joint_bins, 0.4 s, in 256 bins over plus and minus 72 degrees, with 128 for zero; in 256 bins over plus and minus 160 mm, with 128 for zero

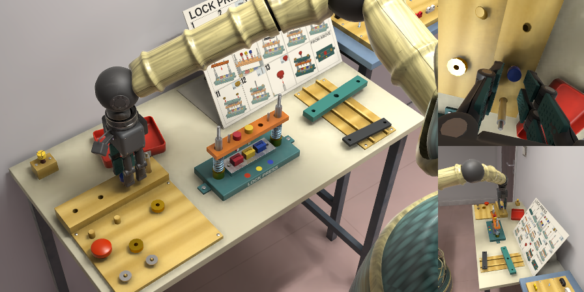R joints 108 13 59 86 111 65 -26, 790 75 66, 1 0 -100, 100 1 1, 33. Torso joints 576. Base. Camera -97 509 1117, 56 -43 -71, -61 -79 0

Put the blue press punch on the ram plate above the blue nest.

128 128 128 128 128 128 128 29 128 128 128 128
